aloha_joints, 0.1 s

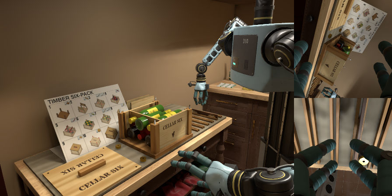R joints 53 128 -106 126 -91 40 -55, 137 -480 116, 0 9 -100, -67 -74 -7, 18, tips 18 -17 131, 19 17 131, -19 17 131, -19 -17 131. L joints -33 34 27 103 -65 64 -66, 389 331 166, 61 -73 -31, 48 3 87, 100, tips 19 58 131, 19 -58 131, -19 -58 131, -19 58 131. Torso joints 861. Base. Camera 507 841 533, -2 -96 -27, -100 3 -3
[-0.581, 0.589, 0.474, 1.795, -1.136, 1.115, -1.144, 0.89, 0.019, 0.058, 0.131, 0.019, -0.058, 0.131, -0.019, -0.058, 0.131, -0.019, 0.058, 0.131, 0.925, 2.237, -1.858, 2.205, -1.594, 0.703, -0.959, 0.17, 0.018, -0.017, 0.131, 0.019, 0.017, 0.131, -0.019, 0.017, 0.131, -0.019, -0.017, 0.131, 0.861, 0.000, 0.000, 0.000]

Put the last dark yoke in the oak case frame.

[-0.581, 0.590, 0.474, 1.795, -1.137, 1.114, -1.143, 0.90, 0.019, 0.058, 0.131, 0.019, -0.058, 0.131, -0.019, -0.058, 0.131, -0.019, 0.058, 0.131, 0.899, 2.197, -1.960, 2.167, -1.805, 0.582, -0.764, 0.17, 0.018, -0.017, 0.131, 0.019, 0.018, 0.131, -0.019, 0.017, 0.131, -0.019, -0.017, 0.131, 0.861, 0.000, 0.000, 0.000]
